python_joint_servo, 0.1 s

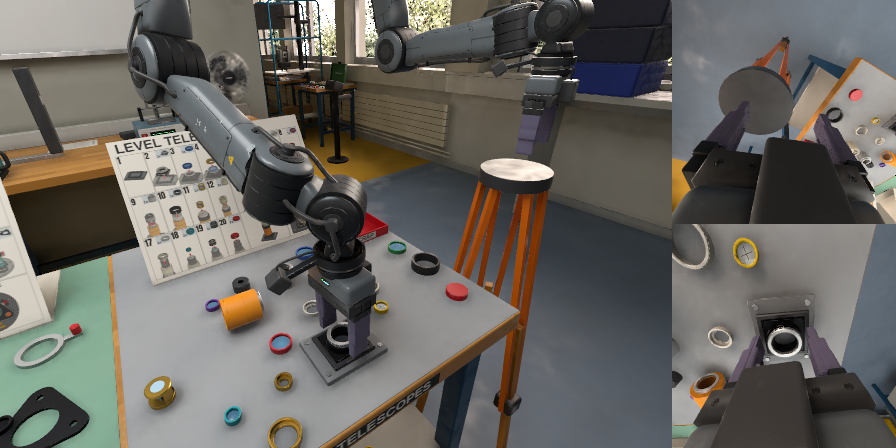R joints 1 12 -3 70 -34 -68 -46, 397 -293 880, 0 0 -100, 99 -16 0, 62. L joints 10 -1 -8 92 0 -102 8, 487 184 1078, 0 0 -100, 0 -100 0, 94. Torso joints 725. Base. Camera 653 -563 1272, -61 63 -48, 74 68 -4
right.servo_j([0.022, 0.216, -0.044, 1.229, -0.595, -1.181, -0.807])
right.gripper.move(0.062)
left.servo_j([0.180, -0.026, -0.133, 1.604, -0.007, -1.786, 0.143])
left.gripper.move(0.094)
torso.move(0.725)
base.move(0.000, 0.000, 0.000)

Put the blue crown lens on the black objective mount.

right.servo_j([-0.039, 0.194, 0.002, 1.361, -0.671, -1.258, -0.789])
left.servo_j([0.178, -0.026, -0.133, 1.605, -0.007, -1.786, 0.143])
